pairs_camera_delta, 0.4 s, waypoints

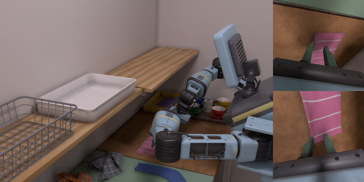R 189 214 1836, -36 88 31, -85 -45 26, 30. L 99 273 1669, -20 75 63, -85 -45 26, 30. Base. Camera 842, 0 -94 -33

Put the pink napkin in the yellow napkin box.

R: position x=+1 y=+0 z=+0 rotation rx=-0.3 ry=+0.8 rz=-2.4 grip=+12 | L: position x=+2 y=+0 z=-1 rotation rx=-1.0 ry=+0.7 rz=-2.0 grip=+12 | base forward=+0 left=+0 turn_left=+0.0
